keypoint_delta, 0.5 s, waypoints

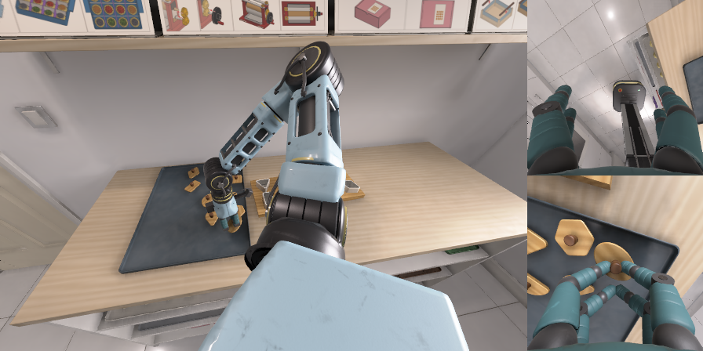R -118 520 337, 0 100 0, 45 1 -89, 10, tips 19 -12 130, 19 14 131, -19 6 128, -19 -5 128. L -527 267 -98, 0 100 0, 34 0 94, 112, tips 19 66 131, 19 -66 131, -19 -66 131, -19 66 131. Base. Head -70 42. Camera 578, 0 67 74, 100 0 0

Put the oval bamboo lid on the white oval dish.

R539447548505499492494499509t500510496i500482493m500492496r500509496 L500500499500500500500500500 B500500500 E500500
